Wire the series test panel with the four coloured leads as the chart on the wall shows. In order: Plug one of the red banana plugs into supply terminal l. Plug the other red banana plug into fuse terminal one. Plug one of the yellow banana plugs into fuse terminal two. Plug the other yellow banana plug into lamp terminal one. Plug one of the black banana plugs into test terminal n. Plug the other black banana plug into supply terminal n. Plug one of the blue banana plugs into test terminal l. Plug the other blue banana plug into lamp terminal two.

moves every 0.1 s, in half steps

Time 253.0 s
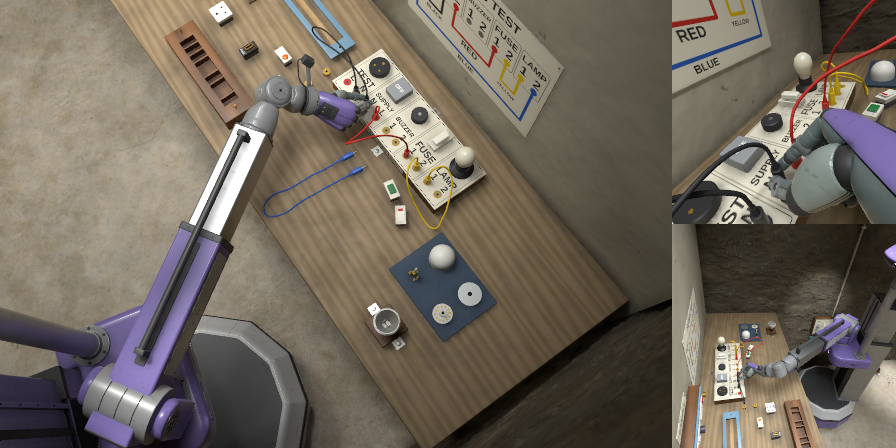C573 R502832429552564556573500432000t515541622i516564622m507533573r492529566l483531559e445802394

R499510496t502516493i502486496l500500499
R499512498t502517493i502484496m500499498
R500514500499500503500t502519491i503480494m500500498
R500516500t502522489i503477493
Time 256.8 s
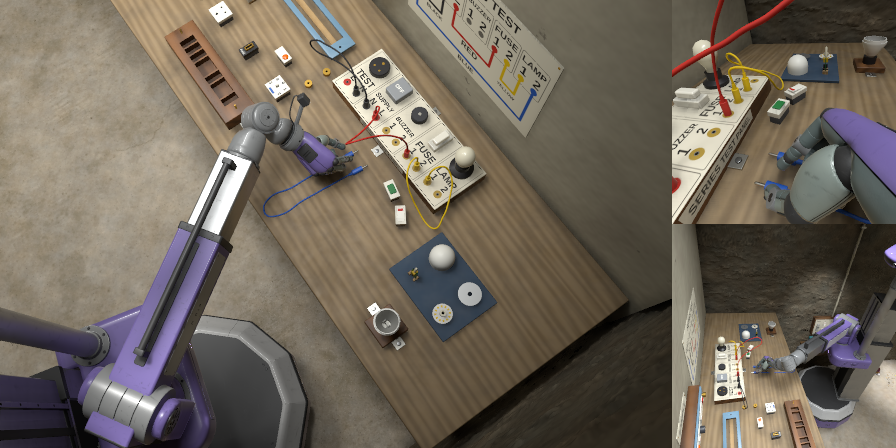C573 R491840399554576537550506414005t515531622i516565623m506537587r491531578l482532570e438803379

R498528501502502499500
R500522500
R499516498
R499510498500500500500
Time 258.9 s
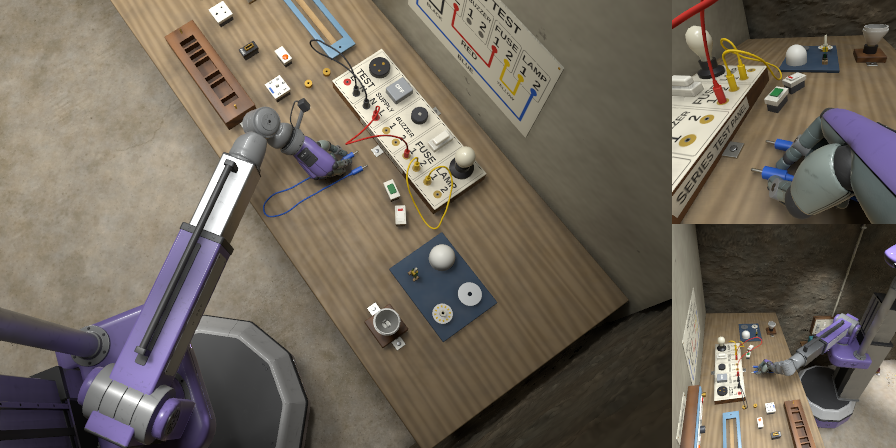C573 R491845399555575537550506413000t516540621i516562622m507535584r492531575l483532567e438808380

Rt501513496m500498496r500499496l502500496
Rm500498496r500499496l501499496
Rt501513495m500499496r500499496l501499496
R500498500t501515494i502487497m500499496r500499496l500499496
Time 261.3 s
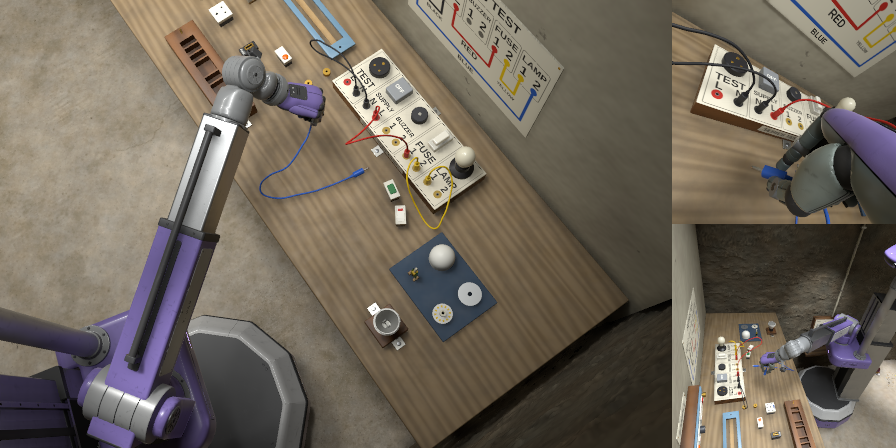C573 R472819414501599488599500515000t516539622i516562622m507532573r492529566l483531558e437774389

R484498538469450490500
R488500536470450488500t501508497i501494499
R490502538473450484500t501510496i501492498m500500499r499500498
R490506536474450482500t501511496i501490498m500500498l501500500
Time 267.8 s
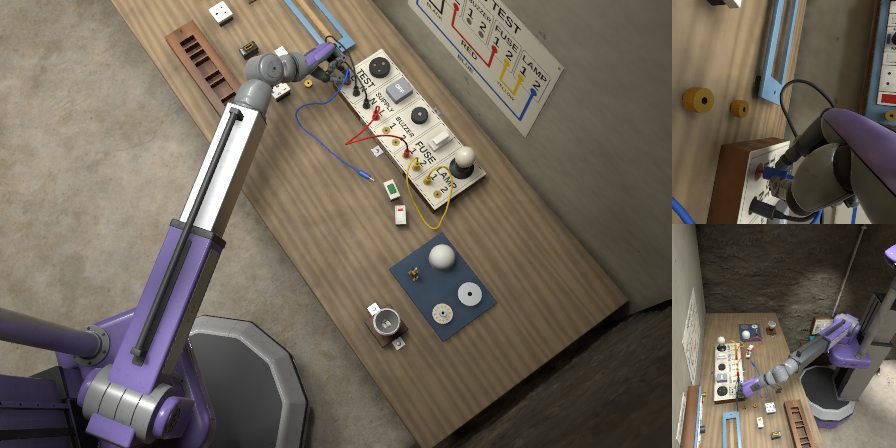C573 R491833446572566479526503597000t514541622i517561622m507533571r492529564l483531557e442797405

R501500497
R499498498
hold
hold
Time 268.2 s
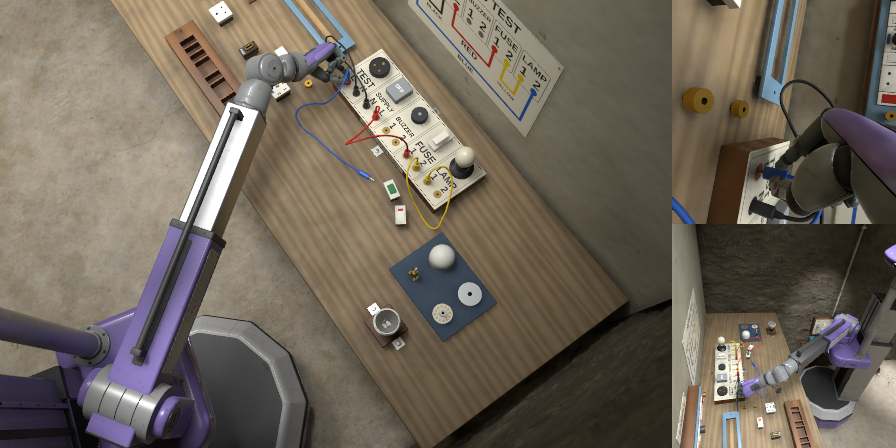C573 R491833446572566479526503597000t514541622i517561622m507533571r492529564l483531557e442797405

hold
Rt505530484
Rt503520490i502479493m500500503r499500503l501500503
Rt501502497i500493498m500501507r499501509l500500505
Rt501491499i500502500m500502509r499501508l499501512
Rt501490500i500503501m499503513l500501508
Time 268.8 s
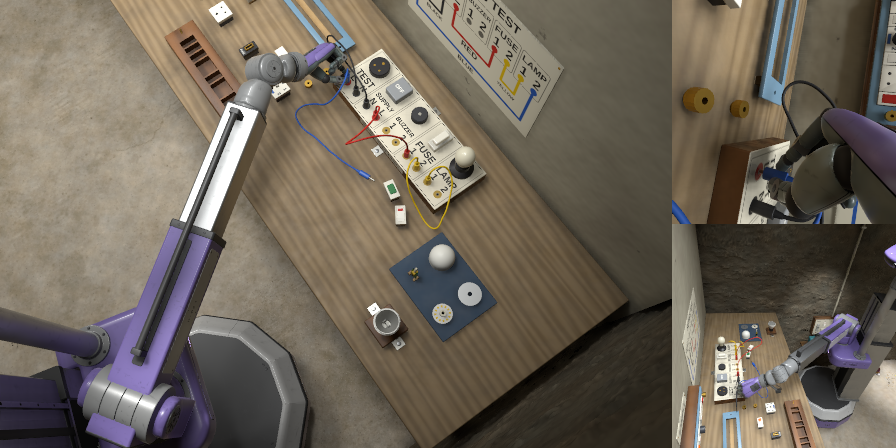C573 R491833446572566479526503597000t515537622i516561622m507534577r491529571l483531562e442797405

Rt500491500i499504501m499503510r500501503l500501504
R501496497502500499500t500496500r500501503l500501502
R504496499504500499500t500499500r500501503l500501502
R504498499506500498500t500501500i500499500r500501503l500501502
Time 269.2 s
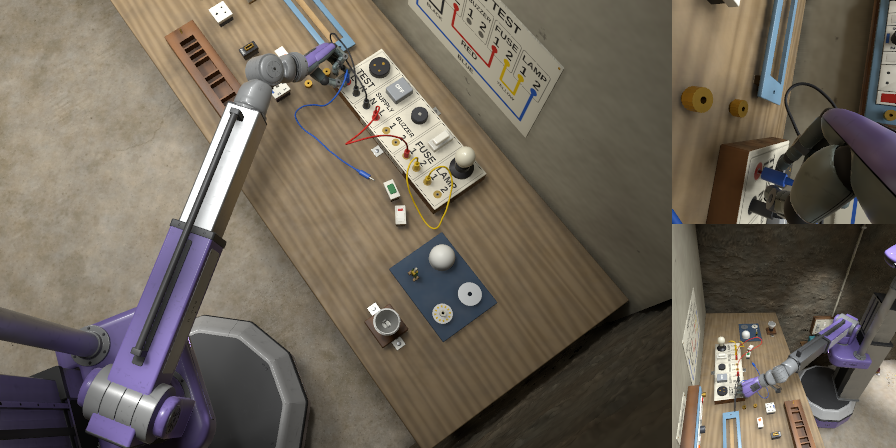C573 R491832446573566479526502597006t515530622i515565623m506536586r491531576l482532567e442797404

Ri500499500l500500504
Rl500500503
Rl500500502
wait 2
Rt500503500i501496499
R501496497t500505500i501495499
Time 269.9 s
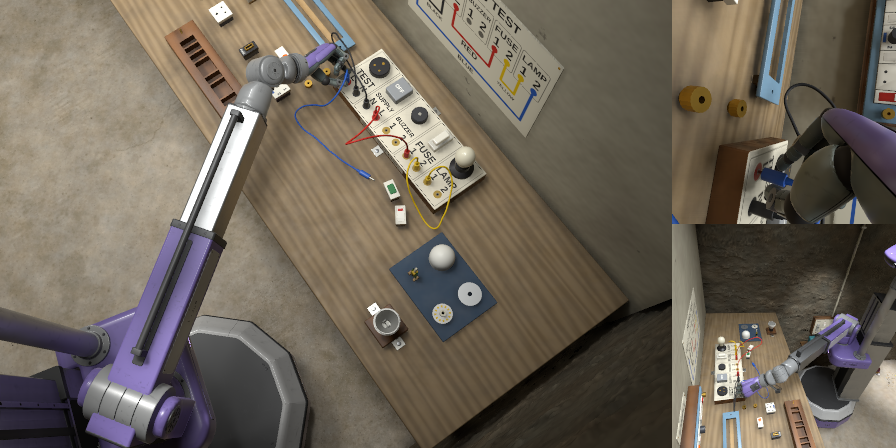C573 R491833446573566480526500597004t515531622i516563622m506537587r491531578l482532570e442798404

Ri500497499
R500498496t500504500i499503501
Rt500499500
hold
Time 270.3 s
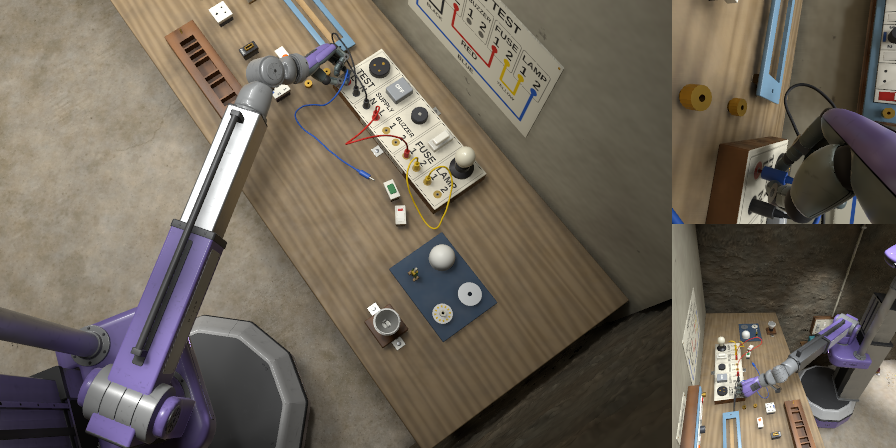C573 R492833445573565481526500597000t515535622i516564622m506537587r491531578l482532570e442798404

Ri500499500
Ri501496499
Ri501495499
hold
Ri499505501
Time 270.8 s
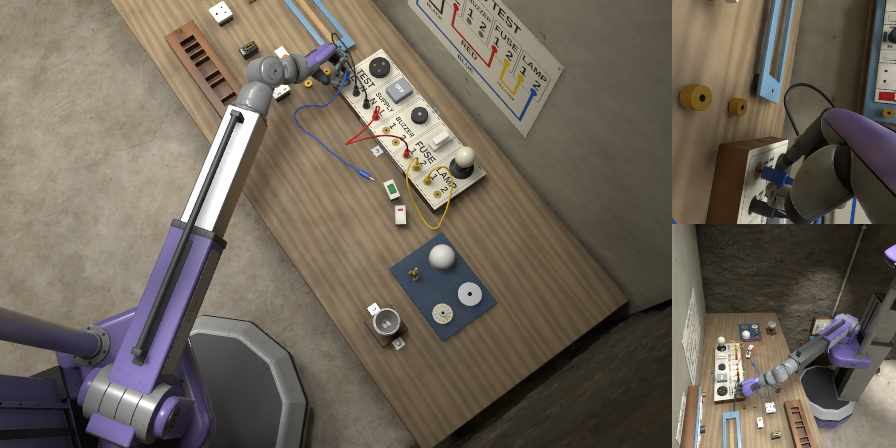C573 R492833445573565480526500597000t515533622i516560622m506537587r491531578l482532570e442798404

Rt501513496i500495499m500499498r500499498l501500499
Rt503526488i503481493m501498496r500499496l501499496
Rt505535481i506467486l502499496
Rm500498496r500499496l502499496
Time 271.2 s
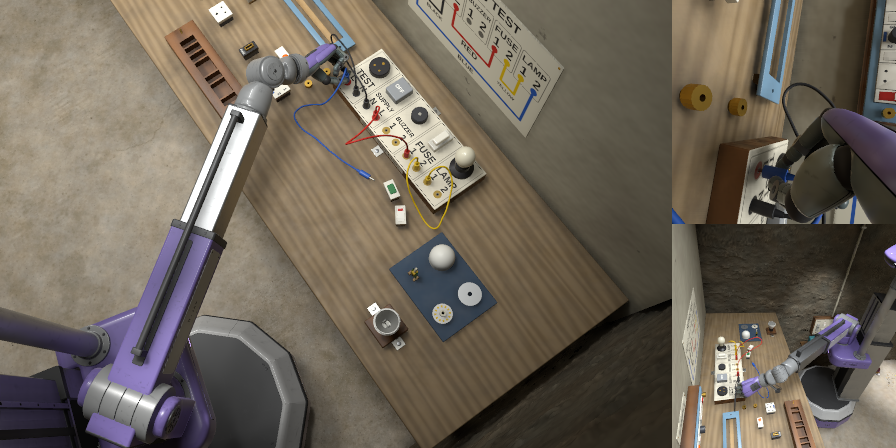C573 R492833445573566480526500597000t516539620i516561622m506535584r492531576l482532568e442798404

Rt504531483m500498496r500499496l502500496
R499500498m500498496r500499496l501499496
R500506496t504531483i506467485m500499496r500499496l501499496
R500512494m500499496r500499496l500499496
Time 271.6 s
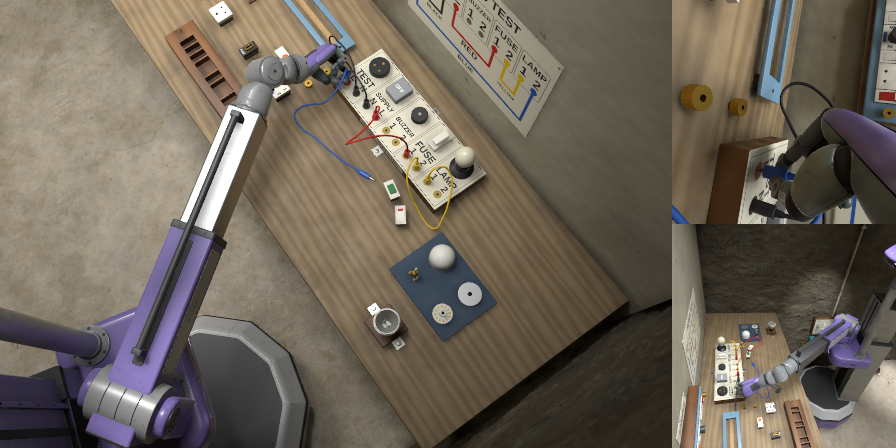C573 R492833445573565481526500597000t515540620i516561622m506534581r492530572l484531562e442798404

R500518494
R500518496500500500500t506531482m501499496r500499496
Rm501499496r500499496l500501498
hold
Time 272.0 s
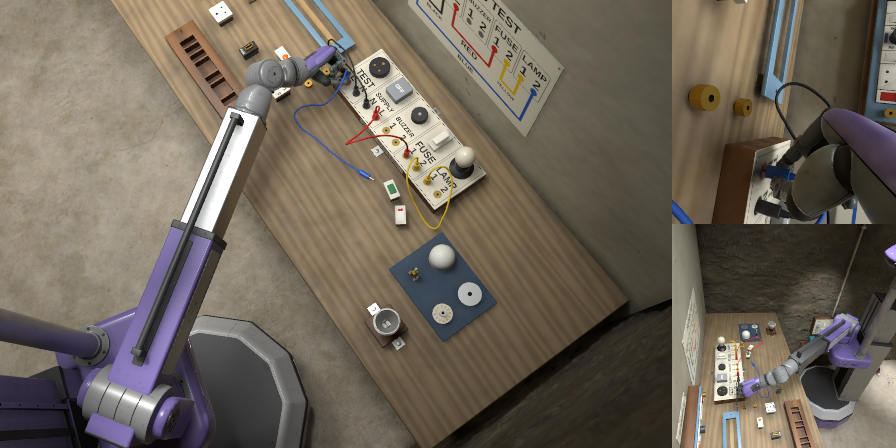C573 R491834445574565481525499597000t513541620i516562622m507534577r492528568l483530558e442800403

Rm500499496r500500496
Rm500499496
hold
Rm500499496r500501498
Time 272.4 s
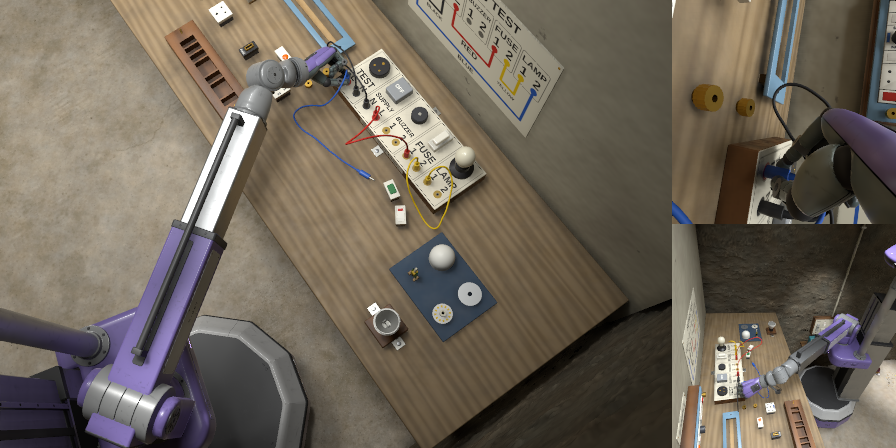C573 R491835445574565481525499597000t514541620i516562622m507533573r492528565l483531557e442801403

R503508497
R503510497
R503514497
R503514497
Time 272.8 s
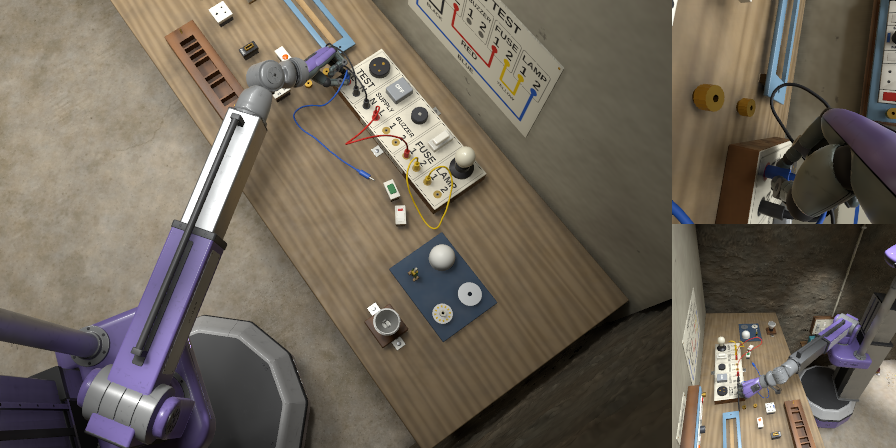C573 R491835445574565481525499597000t513541620i516562622m507532571r492529565l483531557e442801403

R503514497
hold
hold
R503500497t508529484i507467486
R501492497t506518491i504477492m500500503r499500503l501500503
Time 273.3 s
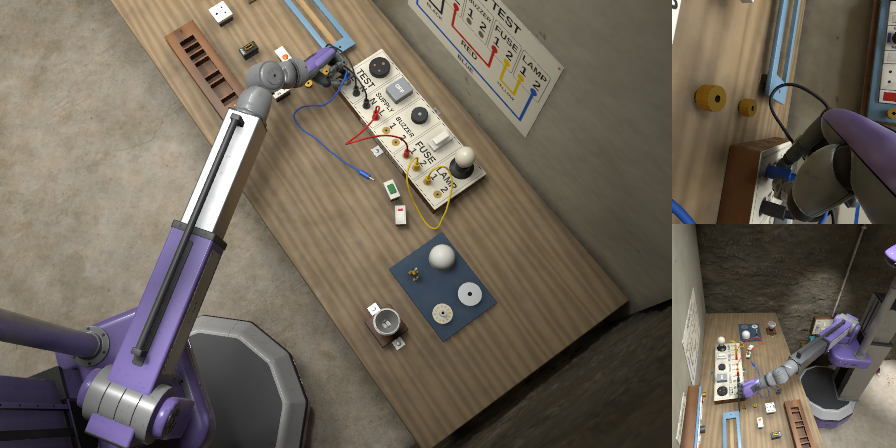C573 R491835445574565481525499597000t512542620i516562622m507532571r492529565l483531557e442801403

R501490497t503500499i501493498m500501507r499501507l500501509
R499492498t502490502i500502500m499503514r499502512l500500511
R491494499t501489502i499503501l499501511
R477492502t501490502r500502506
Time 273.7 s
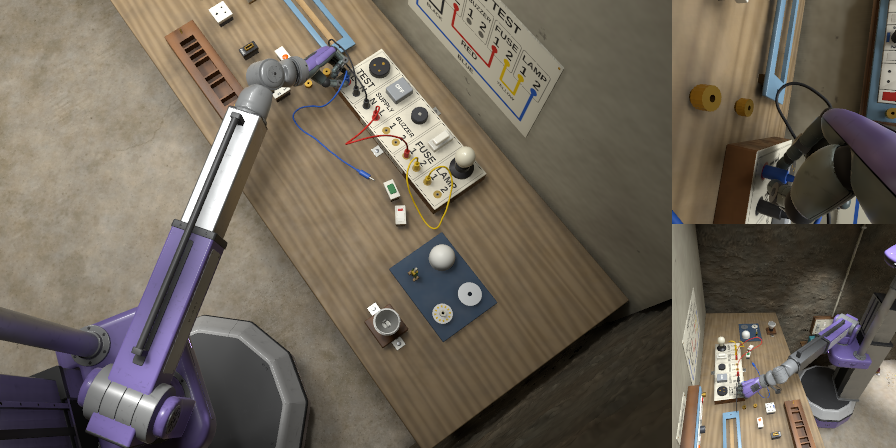C573 R491834445573565481525500597000t515534621i516564622m506534582r491530576l483531567e441800403

R462476501t500495501m500501503r500501502l500502504
R450456497500502500500t500499500m500501503l500501502
R436440488501506502500t500501500m500501502
R425434475501510504500
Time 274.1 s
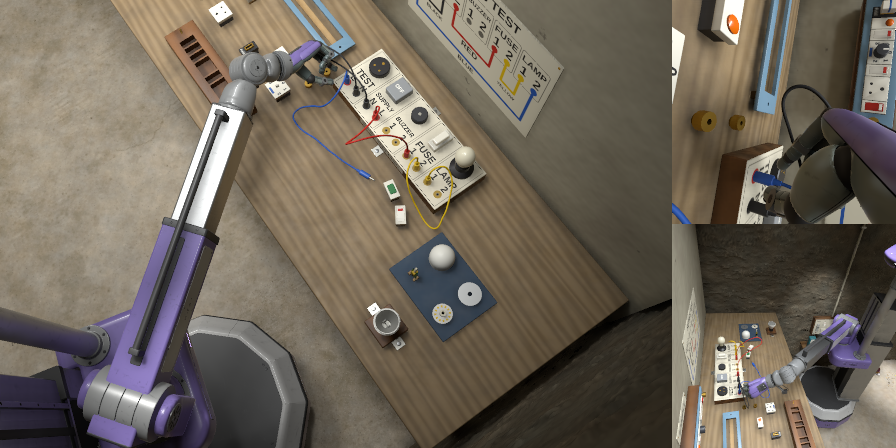C573 R481827445573566480527500596006t515529622i515565623m506536586r491532578l482532570e433794403

R427440452502512506500t500501500
R436448432500512506500
R456466410500512506500
R476482394500512504500
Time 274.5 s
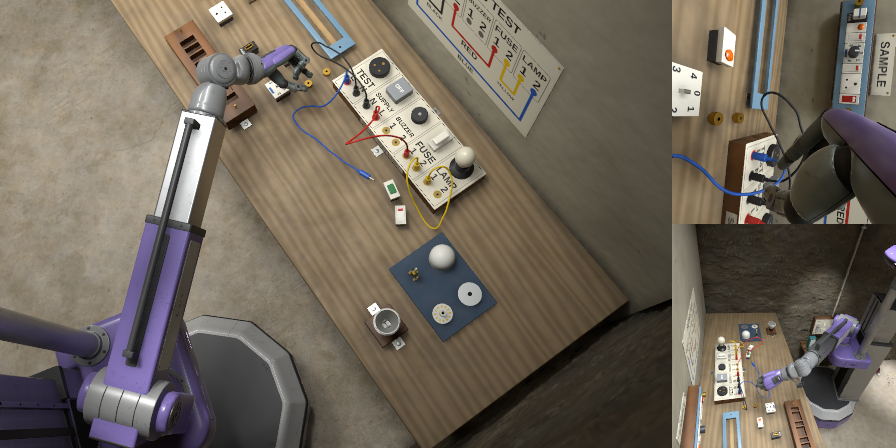C573 R468817433568569475534500594005t515530622i515565623m506536587r491532578l482532570e422784393

R497500388500514504500
R514510388500514506500
R531522393502514506500
R546530400502512506500
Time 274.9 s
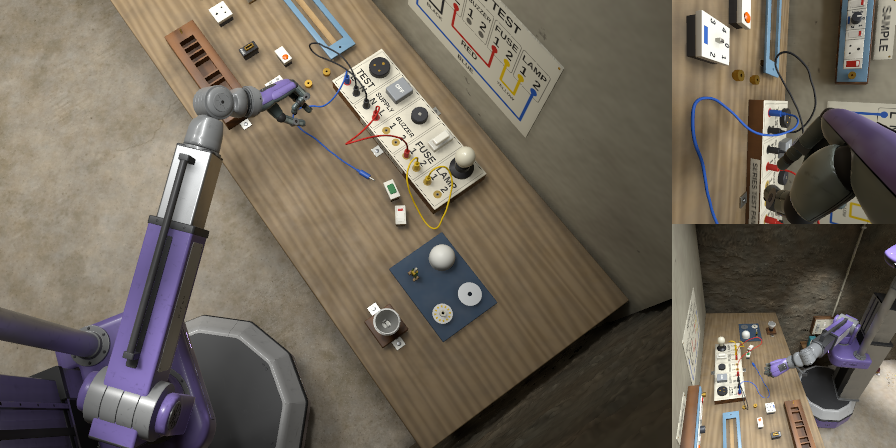C573 R470819411564571471542500591005t515530622i515565623m506536587r491532578l482532570e422785375

R562538413500512504500
R572542424500514504500
R575542438501514504500
R574540447502512506500
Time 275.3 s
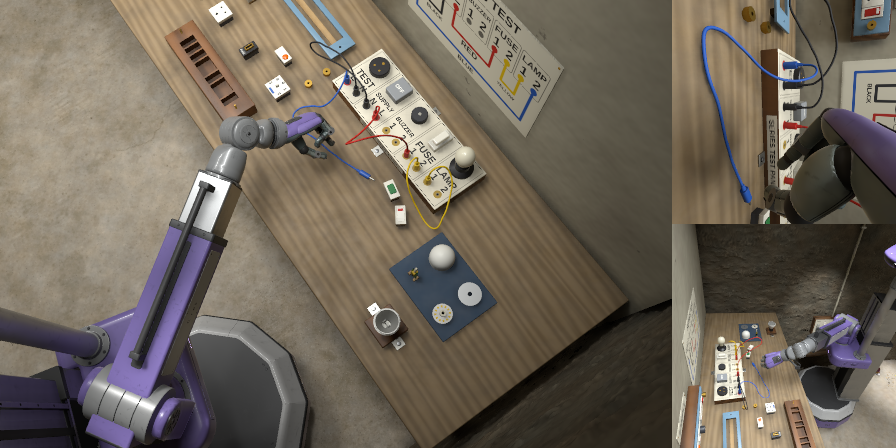C573 R481827397559573466549501587005t515530622i515565623m506536587r491532578l482532570e433791364

R570534459501508504500
R567528469501508504500
R558524483
R548518493
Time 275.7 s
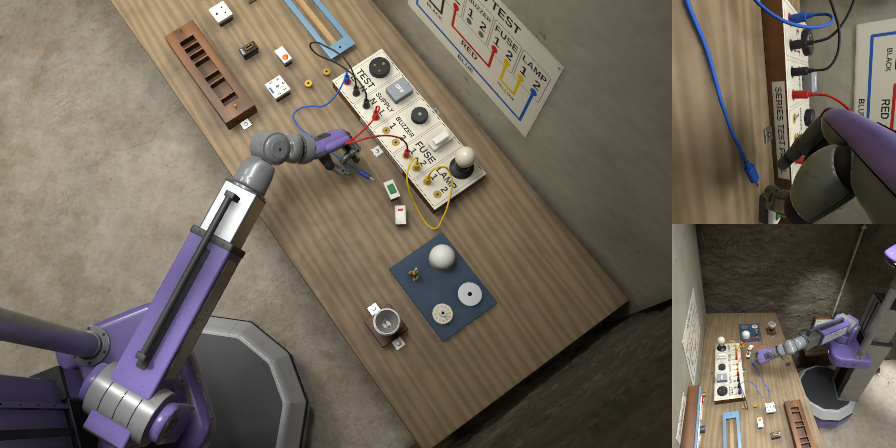C573 R496834389554576463554502584005t515530622i515565623m506536587r491532578l482532570e445796360

R535516498
R521516499
R508510499
R501502497502502499500
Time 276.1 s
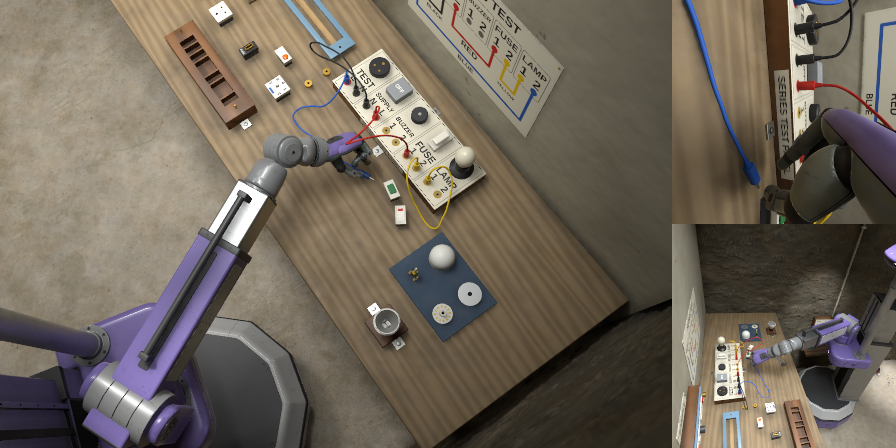C573 R501838389554575463554502584005t515530622i515565623m506536587r491532578l482532570e449799360

R499498498
hold
hold
R499510498
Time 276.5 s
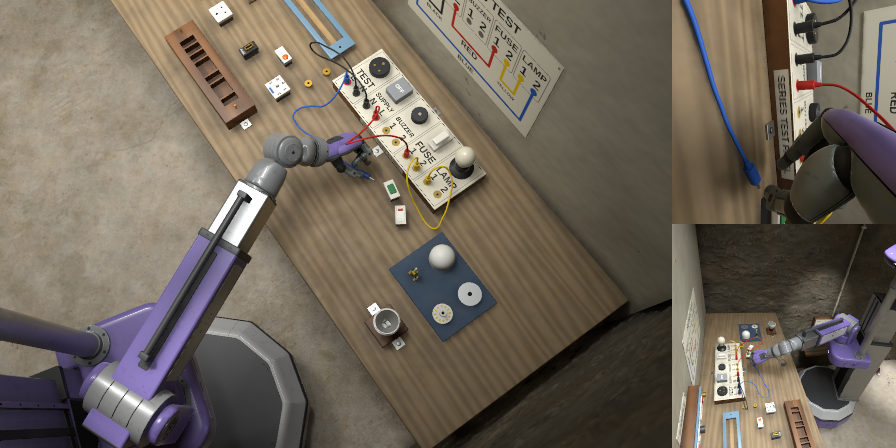C573 R501838389554576463555501584005t515530622i515565623m506536587r491532578l482532570e449799361

R499520498498500501500
R499528498
R499526498
R499522498
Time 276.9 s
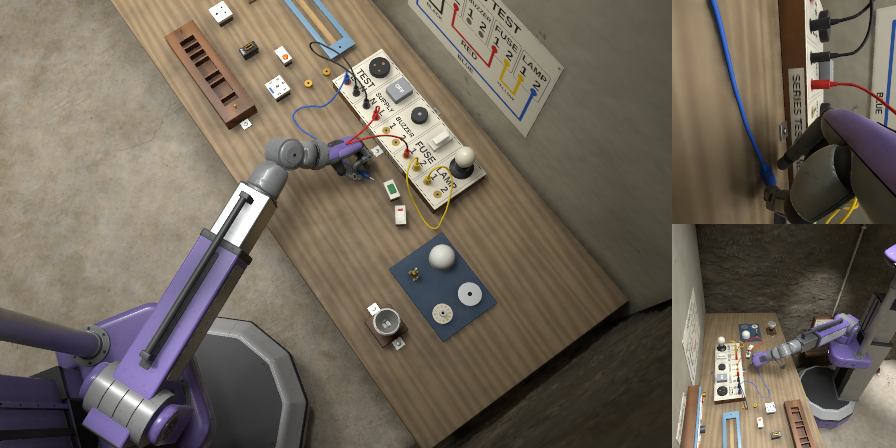C573 R501843389554575463555502583005t515530622i515565623m506536587r491532578l482532570e449803361

R499514498
R499510498
R499506498
hold
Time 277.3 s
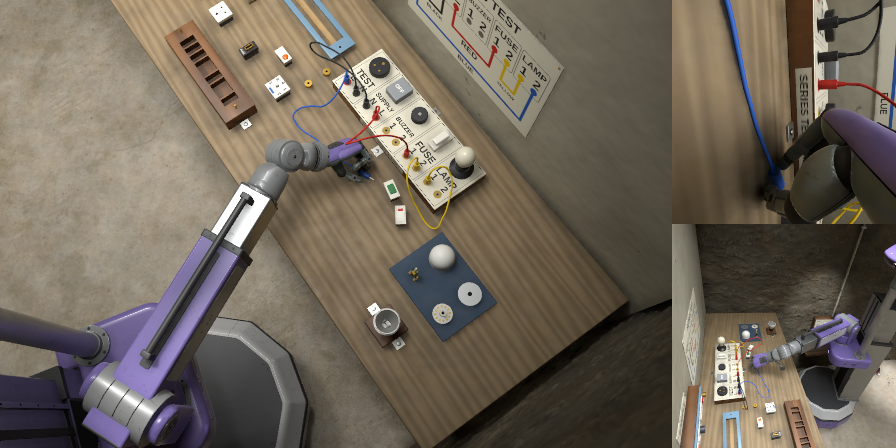C573 R501845389554575463555502584005t515530622i515565623m506536587r491532578l482532570e449805361

hold
Rt500502500i500498500
Rt501506500i501495499
hold
Rt501506500
Rt501505500i500503501
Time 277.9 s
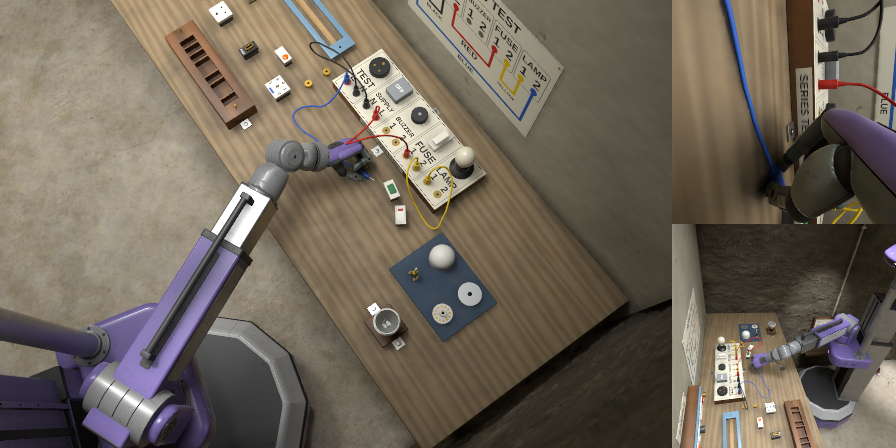C573 R501845389554575463555502583000t514535623i516561622m506536587r491532578l482532570e449805361

Rt501506500i499504501
Rt501504498i499504500
Rt502510496i500494499m500499497r500499497l501500498
Rt503514495i502489498m500498496r500499496l502499496
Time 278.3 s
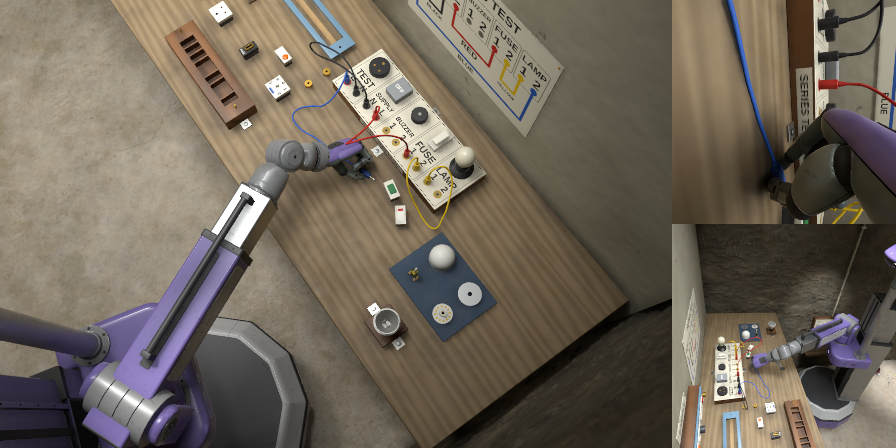C573 R501845389554575463555502584000t514539621i516563622m506536586r491531577l482532569e449805361

Rt502508498i501493499m500498496
Rt501506498i501496499m500498496r500499496l502499496
Rt501506498m501498496r500499496l501499496
Rm501498496r500499496
Rm501498496r500499496l500500498
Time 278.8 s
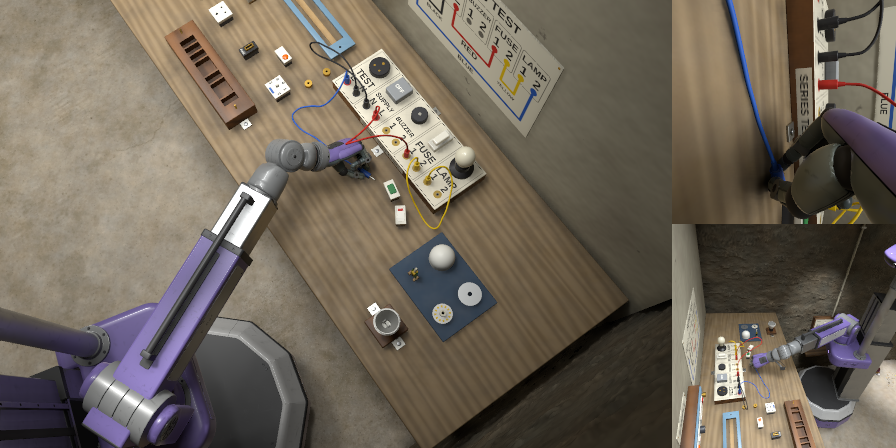C573 R501845389554575463555502584000t515539622i516563622m507535583r492530573l483530563e449805361

Rm500498496r500499496l500501499
hold
R498492494500502500500t501507498i500495499m500499496r500500496l501501499
R491478488m500499496l501500499
R485460478502502499500t501509497i501494499m500499496r500500497
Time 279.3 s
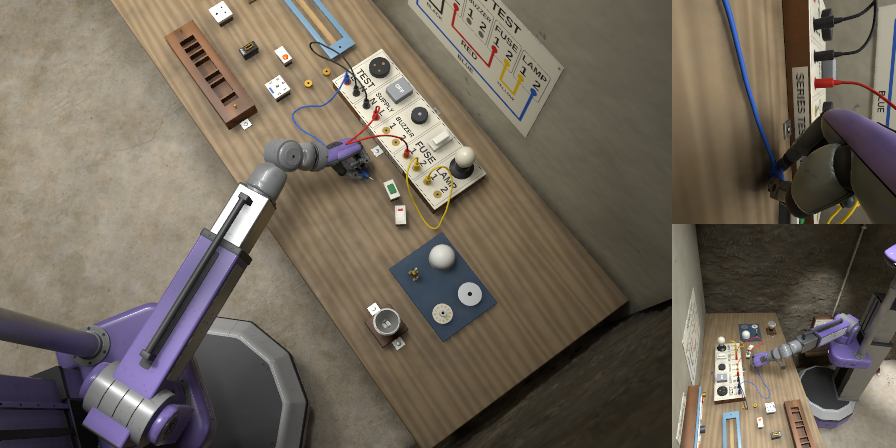C573 R500843388554575462556502583000t515539622i516563622m506534580r492529569l483531560e448804360

R481444466i501494499m500499496r500500497
R484436461504508505500m500499496r500500497
R491442463509518514500i501493499m501499496l501500500
R498452467513526519500t501511496i501492498m501499496r500500497l500500499
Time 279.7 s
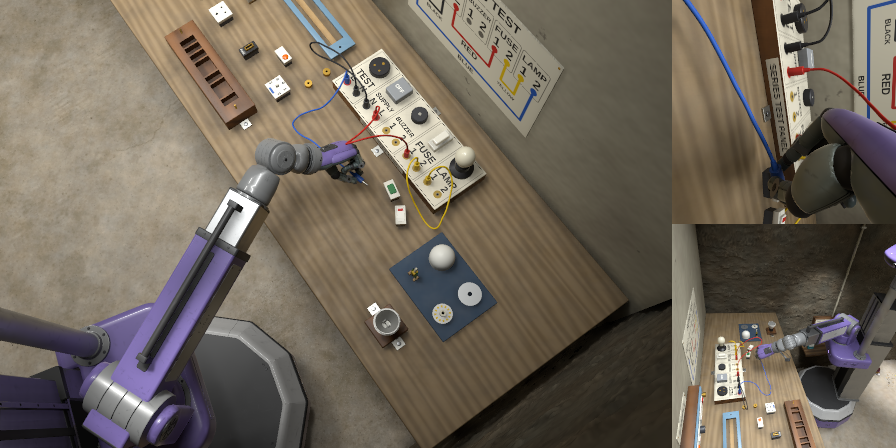C573 R497832381546580462562501578000t515540622i516563622m507533576r492529567l483531560e446794355

R504462471518528521500t501512496i501490498m500499496r500500496l500500498
R506468475520530520500t501514495i501488497m500499496
R507472474520530518500t501508497i501493498m500500496r500500497
R507472474520530518500t501507498i501493499m500500498l501500501
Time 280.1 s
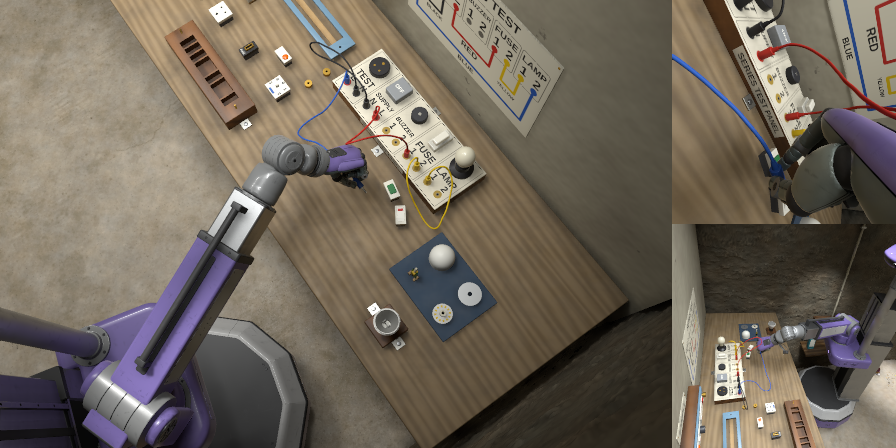C573 R497827376530589465575501566000t515541622i516563622m507533572r492529565l483531557e451785352

R507472474521530516500m501500500
R509474473523530515500m500500501r499500500l501500502
R509474473525530514500
R512476470524530513500
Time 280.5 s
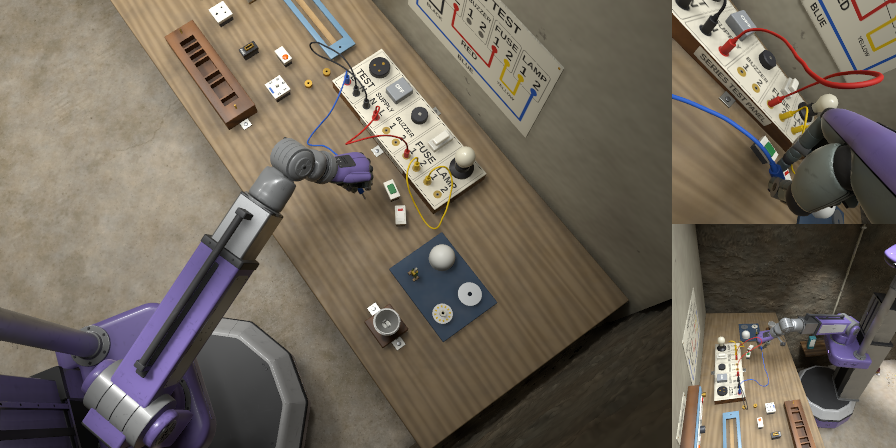C573 R499821371512597478588500547000t515540623i516562622m507533572r492529566l483531558e455779347

R513476472523530511500
R515478471525530510500
R517478472526530507500
R522480473528530507500
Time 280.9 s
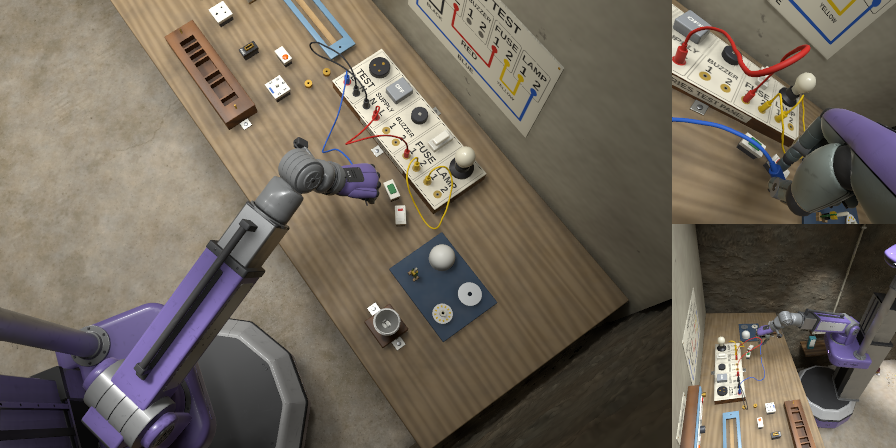C573 R501818367503600491595500530000t515540623i516562622m507533572r492529566l483531558e459775340

R523482475527528505500
R523484476527528503500
R524486478527530503500t501509496i501495499m500500501
R527490480526530501500
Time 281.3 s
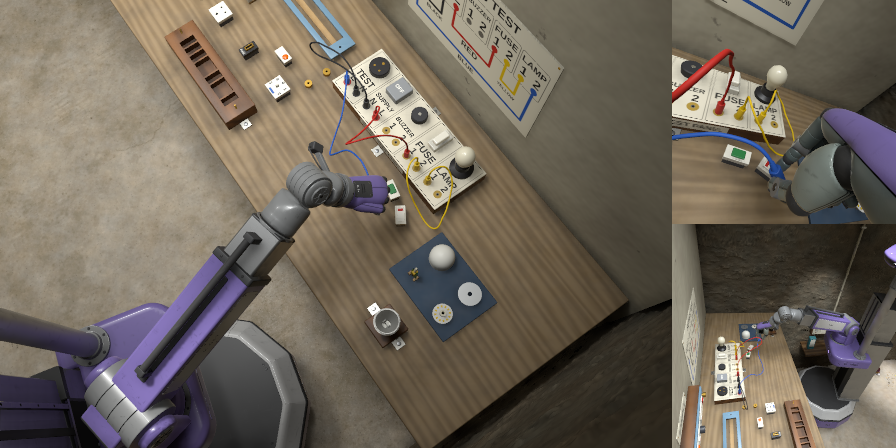C573 R506815363500599512600499508000t515540622i516563622m507533572r492529566l483531558e462773334

R530492483527530498500
R531494484526530497500
R531496486528530496500
R529498487528530496500
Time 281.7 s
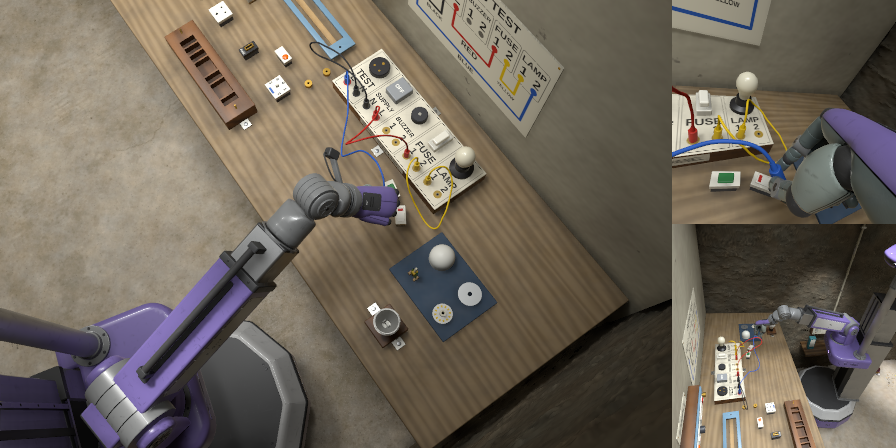C573 R513814361506595530599498487000t514540622i516563622m507533572r492529566l483531558e464775330

R529498487528530494500
R530500489527530492500
R529500491526530490500
R528502494524530489500
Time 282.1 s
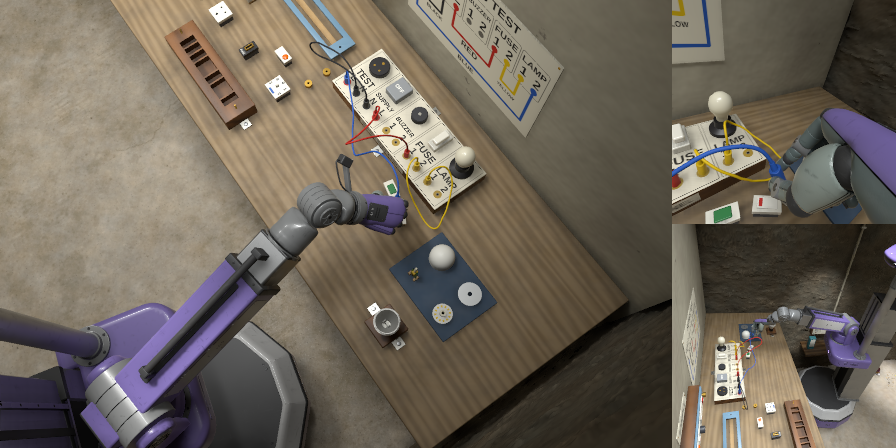C573 R519814360519587545594497466000t514540622i516563622m507533572r492529566l483531558e465779327

R528504494523530487500
R526506497525530487500
R527508498524530485500i501493499
R526512501522530485500t502508497i500494499
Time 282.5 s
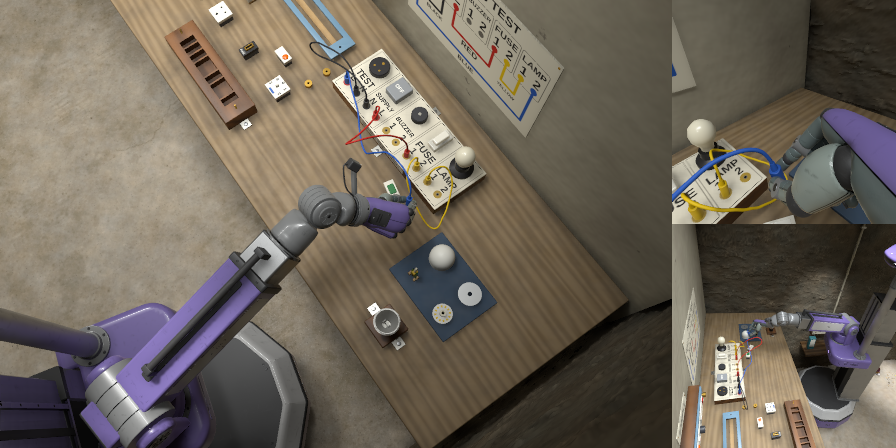C573 R526815360537577552584496447000t514540622i516563622m507533572r492529566l483531558e465785328

R525514504522530483500
R527518509519528482500
R531526514517526483500
R531534514514520486500
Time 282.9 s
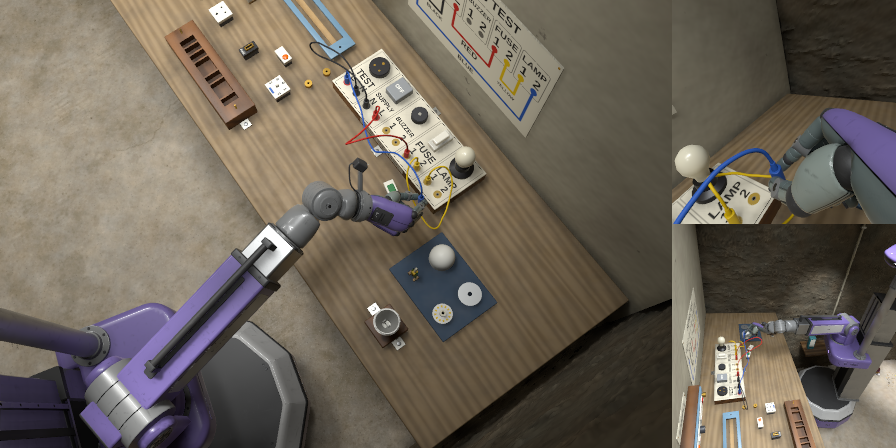C573 R532819363555565553573495431000t514540622i516563622m507533572r492529566l483531558e465793334

R527542509508512493500
R518540504
R509534501
R502522499
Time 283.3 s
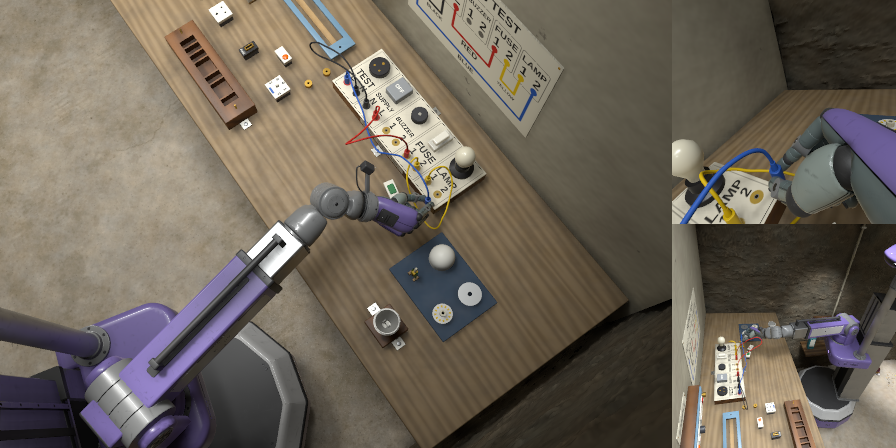C573 R535827364558563553570495429000t514540622i516563622m507533572r492529566l483531558e468801337

hold
hold
hold
R513500512502500506500
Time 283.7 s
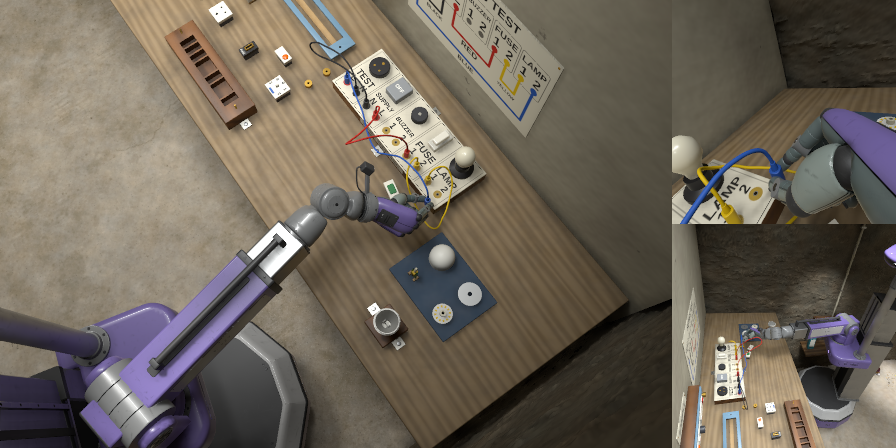C573 R535828364557563553570495429000t514540622i516563622m507533572r492529566l483531558e468802337

R526502524505500509500
R533502531506500511500
R527502526505500509500
R518502519
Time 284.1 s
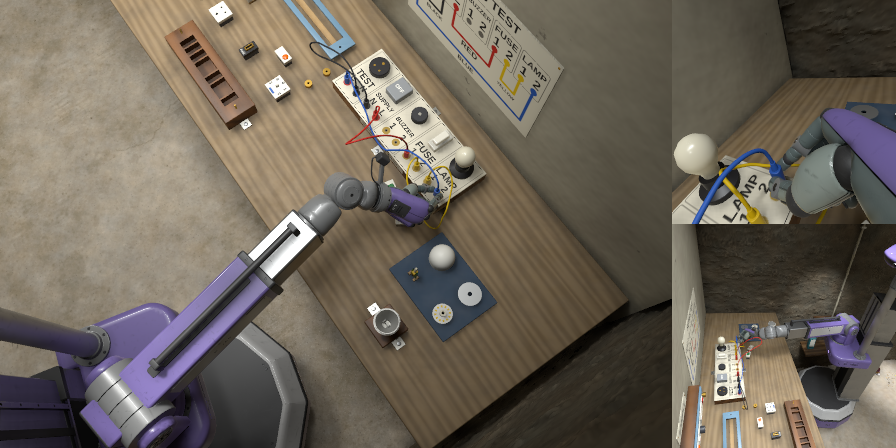C573 R541829370553564555570502429000t514540622i516563622m507533572r492529566l483531558e475800343

R510502511503500503500
R506504504
R502506499
R499508498
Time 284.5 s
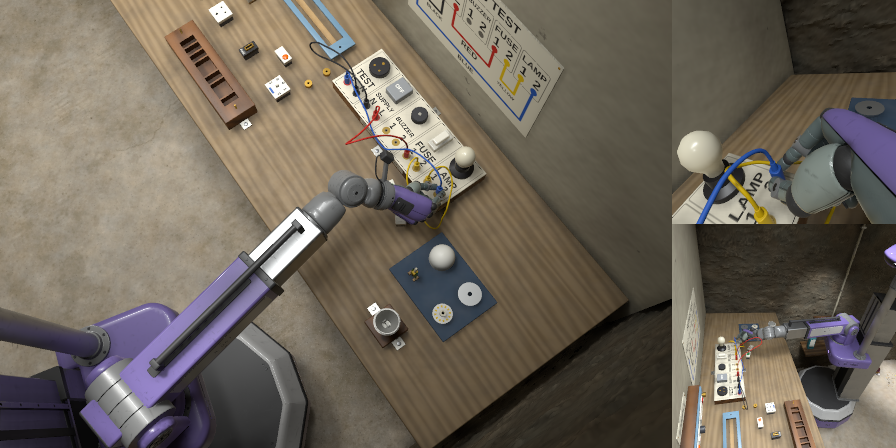C573 R542830372553564555570504429000t514540622i516563622m507533572r492529566l483531558e477801344

R499508498
R499504498
hold
hold
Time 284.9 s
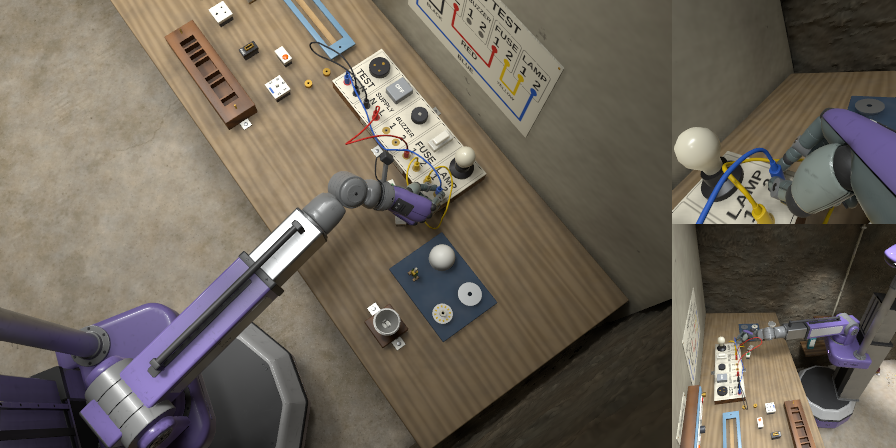C573 R542831372553564555570503429000t515540622i516563622m507533572r492529566l483531558e477802344

hold
Rt502510497m500500501l501500502
R499502498t502514494i502489497l501500501
R499506498t502516493i502486497m500500499r500500498l501500500
R499510498t502518492i502484496r500500497
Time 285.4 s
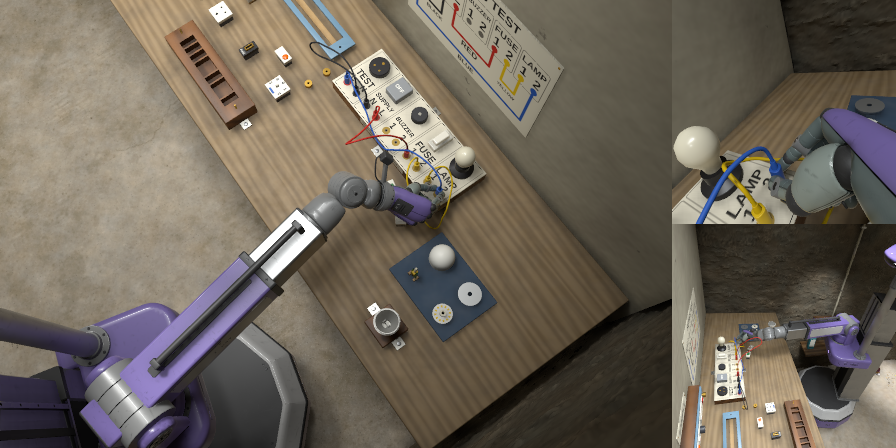C573 R542832372553564555570503429000t515541622i516563622m507533573r492529566l483531558e477803344

R499512498t503520491i503480494m500500498l500500499
R500514500t503523488i504477492
R500514500t504526486i505474490
R500516500t504529484i505471489m500499499
